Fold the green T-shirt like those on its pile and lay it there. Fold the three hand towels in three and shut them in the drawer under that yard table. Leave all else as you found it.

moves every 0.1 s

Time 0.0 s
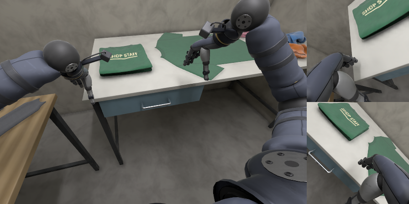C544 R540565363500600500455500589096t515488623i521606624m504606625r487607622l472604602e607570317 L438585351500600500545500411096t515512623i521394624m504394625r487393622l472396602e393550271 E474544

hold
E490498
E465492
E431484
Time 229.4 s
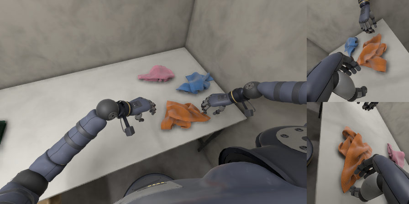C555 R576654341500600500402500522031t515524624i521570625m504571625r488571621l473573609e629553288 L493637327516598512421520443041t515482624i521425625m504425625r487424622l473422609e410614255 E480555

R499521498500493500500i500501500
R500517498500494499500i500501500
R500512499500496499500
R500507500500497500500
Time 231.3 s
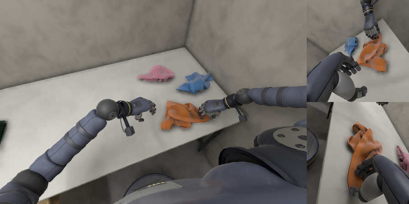C555 R576666341500600501401500512032t515523624i521570625m504570625r488571621l473573609e625560294 L493637327516598512421520443041t515482624i521425625m504425625r487424622l473422609e410614255 E480555

hold
R500501500
hold
Rm501500501
hold
R500501500
R500502500
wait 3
Rm499501500
R501502500
Rt500500501
R500502500m500501500
hold
hold
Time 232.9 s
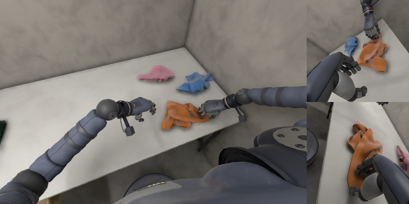C555 R576666341500600501401500512032t515523625i521570625m504570625r488571621l473573609e625560294 L493637327517598512421520443041t515482624i521425625m504425625r487424622l473422609e410614255 E480555

Rt500506500i500496501m500497501r500496500l500496500
R500502500i500496500m500496500l500495500
Rt500507499i500494500m500495500r500496500l500495500
R499502500t500506500i500493500m500495500r500496500l500495500
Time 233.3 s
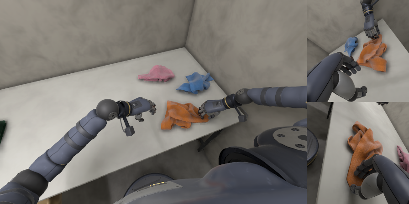C555 R576666341500600501401500512021t515529625i521566626m504566625r488567621l473568609e625560294 L493637327517598512421520443041t515482624i521425625m504425625r487424622l473422609e410614255 E480555

R499502500t500505500i500494500m500495500r500496500l500495500
Rt500505500i500493500m500495500r500496500l500495500
R500502500t500506499i500493499m500495500r500496500l500495500
R499502500t500506499i500493499m500496500r500496500l500495500
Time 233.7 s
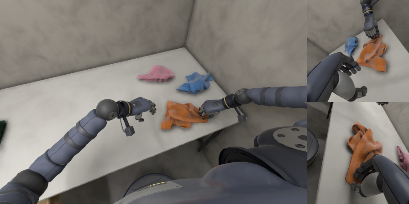C555 R575666341500600501401500512009t515535624i521559626m504559625r488562621l472561609e625560295 L493637327517598512421520443041t515482624i521425625m504425625r487424622l473422609e410614255 E480555

R499502500i500493499m500496500r500496500l500495500
R499502500t500504500i500494500m500496501r500496500l500495500
R499502500t500504500i500494500m500496501r500496500l500495500
Rt500505500i500493499m500496500r500496500l500495500
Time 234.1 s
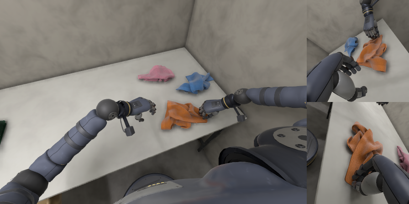C555 R574666341500600501401500512000t514538625i521553626m504554626r488557621l472555609e625560295 L493637327517598512421520443041t515482624i521425625m504425625r487424622l473422609e410614255 E480555

Rt501506500i500493498m500495500r500496500l500495500
Rt501507500m500495500r500496500l500495500
Rt500508499m500495500r500495500
Rt501509497m500498499r500493500
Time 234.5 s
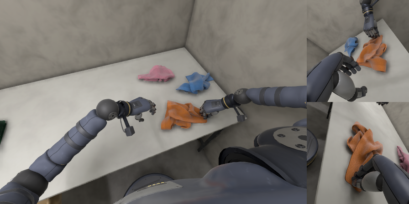C555 R574666341500600501401500512000t514540626i521549625m504550626r488551622l472550609e625560295 L493637327517598512421520443041t515482624i521425625m504425625r487424622l473422609e410614255 E480555

Rt502520492i499491497m500495497
Rt504531485i498485493m501492495
Rt505532484i497483492m501491495
hold
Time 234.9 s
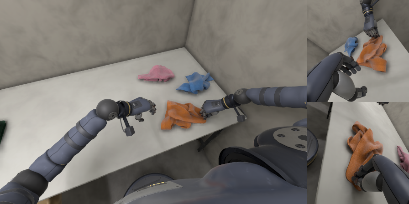C555 R574666341500600501401500512000t513548623i522549625m504549625r488547622l472549609e625560295 L493637327516598512421520443041t515482624i521425625m504425625r487424622l473422609e410614255 E480555

hold
Rt505526486
hold
R500499499t504521489i497487494m500496497r499503501l500502500
R500495500500500502500t503500498i499501499m500510501r499511501l497512502
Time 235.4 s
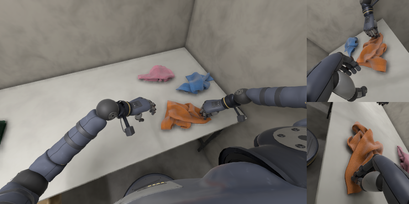C555 R574666341500600501401500512000t514549623i523549625m504550625r487548622l472550609e625560295 L493637327516598512421520443041t515482624i521425625m504425625r487424622l473422609e410614255 E480555

R500492500500500504500t502481502i499520501m499521501r499526501l498522501
R501491500500500504500t502472503i499525501m500523502r500528500l501528499
R500492500t502471502i499523500m501514499
R500493500t500481500i499514499m501511499r501509499l502510499
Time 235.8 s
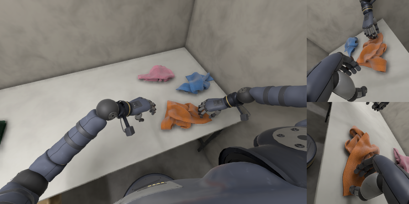C555 R574662341495600501401495512037t516521625i522574626m504573625r487577622l472579609e626559293 L493637327516598512421520443041t515482624i521425625m504425625r487424622l473422609e410614255 E480555

R500494500l501503500
hold
hold
hold
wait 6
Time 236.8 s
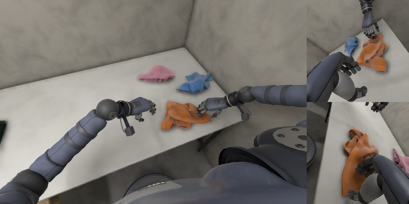C555 R574661341495600501401495512048t515515624i521578625m504579625r488578622l472581610e626558292 L493637327516598512421520443041t515482624i521425625m504425625r487424622l473422609e410614255 E480555

R498504499
R493510497500499500500
R493514497
R496515499
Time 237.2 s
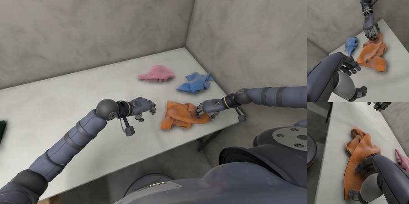C555 R572665340495600500401495511048t515515624i521578625m504579625r488578622l472581610e625560294 L493637327516598512421520443041t515482624i521425625m504425625r487424622l473422609e410614255 E480555

R499513500
R501509499
R501507499
R501505500i499500500 L501501502500500500500
